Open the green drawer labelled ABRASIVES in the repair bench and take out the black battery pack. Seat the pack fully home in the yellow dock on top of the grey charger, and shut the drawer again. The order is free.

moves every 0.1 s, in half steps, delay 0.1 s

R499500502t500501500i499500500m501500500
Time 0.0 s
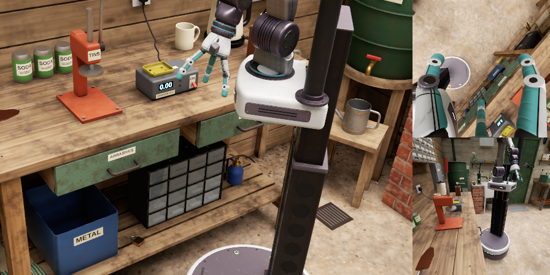C533 R515671580473592471422497563119t500431623i559534623m441534623e560583630

R495504504t500503501i496498502m504498502
R487510506500502500500t500511503i486492504m514492504
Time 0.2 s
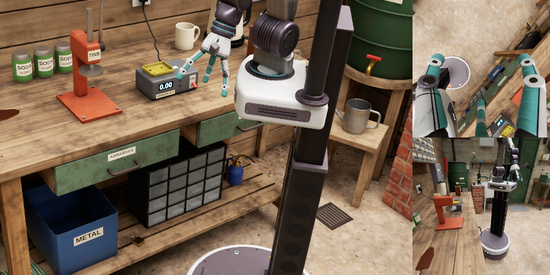C533 R515671580473592471422497563119t500432623i559534623m441534623e560583630

R478520510502504499500t500504501i495497502m505497502
R470530511502504501500t500509502i487493503m513493503
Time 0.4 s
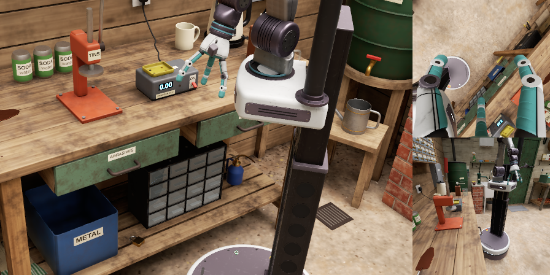C533 R513672580473592471423497564107t500438625i552530626m448530626e559583629

R460540514502506501500t500498499i505503498m495503498
R451550518503506503500t500507501i491495501m509495501
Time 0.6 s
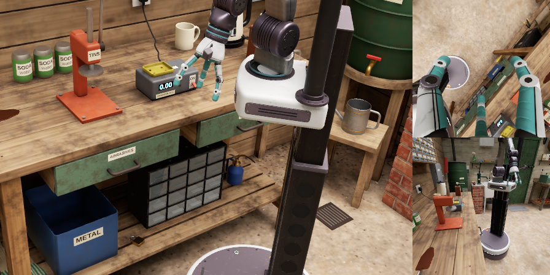C533 R510676581472592473424496564100t500441626i548528627m452528627e557583626

R446556522503508503500t500498497i506503496m494503496
R444560522503506503500t500501498i503502497m497502497
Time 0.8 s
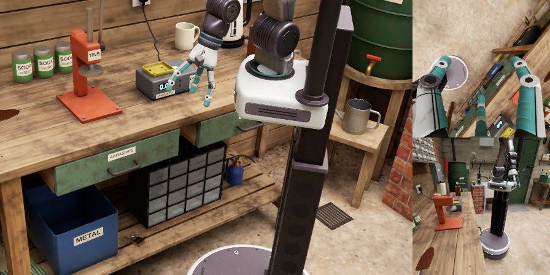C533 R506681582471592475425494566098t500442626i547527627m453527627e551584622

R443560525503506503500t500502498i504503497m496503497
R445562526502506506500t500504499i499499498m501499498
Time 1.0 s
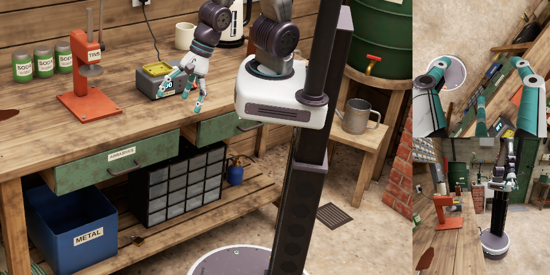C533 R500687584469592476427493568104t500441624i551529624m449529624e545586618

R448564530502506506500t500505499
R451566531502504508500t500504500i496498500m504498500
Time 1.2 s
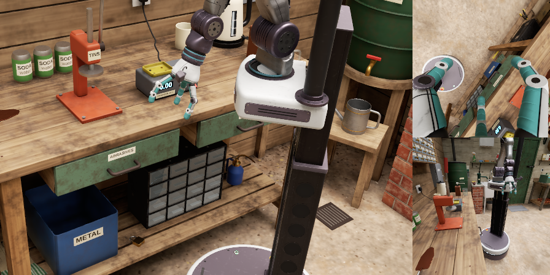C533 R495694586467592478429491569100t500445623i550529623m450529623e537589614

R454566534500504508500i496497500m504497500
R458566535501504510500t500503500i494497500m506497500
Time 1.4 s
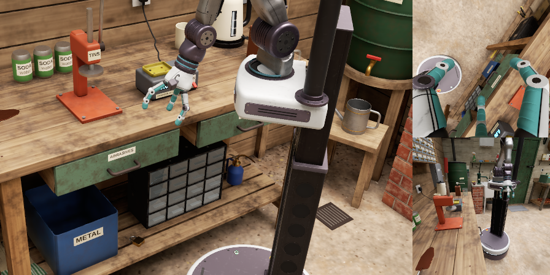C533 R490700588465591479430489570095t500447623i548528623m452528623e529594612

R461570538499504513500t500507500
R465572539498504515500t500502500i495497500m505497500
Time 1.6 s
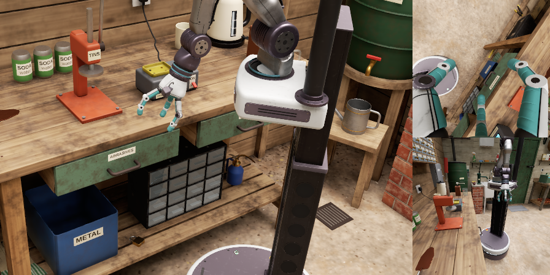C533 R486707591461590480431487571089t500449623i544526623m456526623e522599610

R469576544499504517500t500507500i495497500m505497500
R473576545499504519500t500507500i494497500m506497500
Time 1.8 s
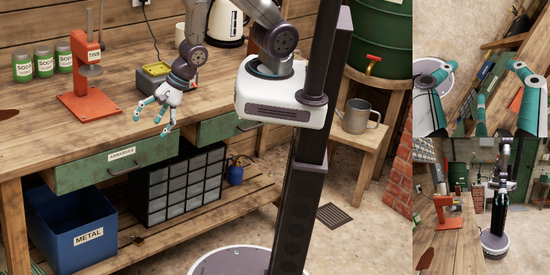C533 R482715594456588480433483572083t500452623i542524623m458524623e514606609

R476578548500504521500t500508500
R478578548500506521500t500506500i495497500m505497500
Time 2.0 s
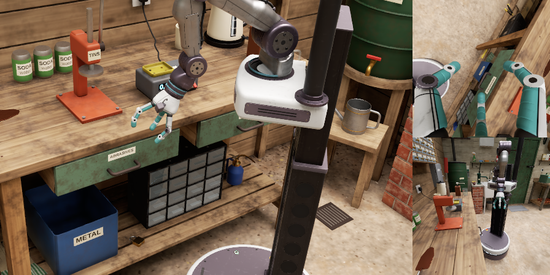C533 R479723598451585480435479573074t500457623i539522623m461522623e506615609

R479580550502506520500t500506500i496497500m504497500
R479580550502506520500i495497500m505497500
